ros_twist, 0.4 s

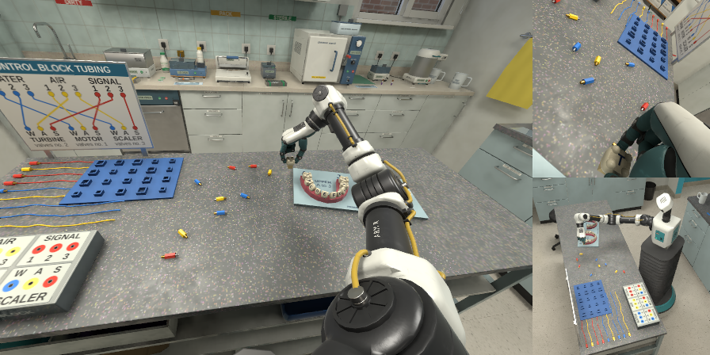R 438 -580 977, 0 0 -100, 67 74 0, 13, tips 15 28 124, 16 67 125, 7 45 63, -10 42 56, -22 42 51. Base. Head -46 35. Camera 98 -70 1385, 51 -58 -63, -71 -70 6

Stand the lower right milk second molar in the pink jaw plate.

twist: {linear: {x: 0.000, y: -0.001, z: 0.000}, angular: {x: 0.00, y: 0.00, z: 0.00}}
gripper: {position: 0.000}
thumb: {thumb_x: 0.000, thumb_y: 0.000, thumb_z: 0.000}
index: {index_x: 0.000, index_y: 0.000, index_z: 0.000}
middle: {middle_x: 0.000, middle_y: 0.000, middle_z: 0.000}
ring: {ring_x: 0.000, ring_y: 0.000, ring_z: 0.000}
little: {little_x: 0.000, little_y: 0.000, little_z: 0.000}
cmd_vel: {linear: {x: -0.142, y: -0.145}, angular: {z: -0.218}}
head: {pan: 0.00, tilt: 0.00}
